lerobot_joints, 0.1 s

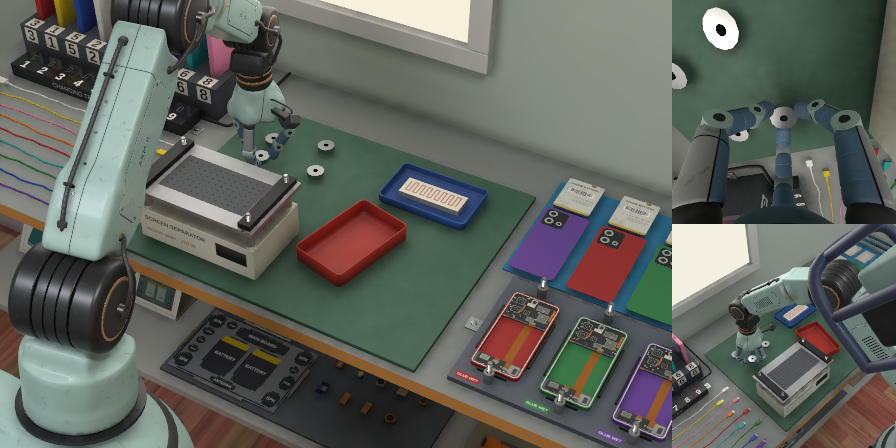R joints -13 37 84 -3 49 -121, 535 129 44, 0 0 -100, -71 70 0, 24, tips 0 -20 146, 17 11 147, -18 9 146. Torso joints 236. Base. Camera -679 -787 1222, 63 40 -66, 52 -85 -2
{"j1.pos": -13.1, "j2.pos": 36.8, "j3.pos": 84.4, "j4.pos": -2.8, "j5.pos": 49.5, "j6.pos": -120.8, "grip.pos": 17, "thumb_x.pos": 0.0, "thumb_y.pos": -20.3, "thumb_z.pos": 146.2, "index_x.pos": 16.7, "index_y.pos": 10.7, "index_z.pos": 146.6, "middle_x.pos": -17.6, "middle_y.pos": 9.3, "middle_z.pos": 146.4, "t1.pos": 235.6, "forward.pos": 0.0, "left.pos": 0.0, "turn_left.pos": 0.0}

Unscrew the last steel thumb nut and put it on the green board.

{"j1.pos": -13.1, "j2.pos": 38.5, "j3.pos": 85.0, "j4.pos": -3.0, "j5.pos": 46.9, "j6.pos": -120.8, "grip.pos": 6, "thumb_x.pos": 0.0, "thumb_y.pos": -15.2, "thumb_z.pos": 144.1, "index_x.pos": 7.7, "index_y.pos": 5.6, "index_z.pos": 142.5, "middle_x.pos": -9.4, "middle_y.pos": 6.3, "middle_z.pos": 143.2, "t1.pos": 235.7, "forward.pos": 0.0, "left.pos": 0.0, "turn_left.pos": 0.0}
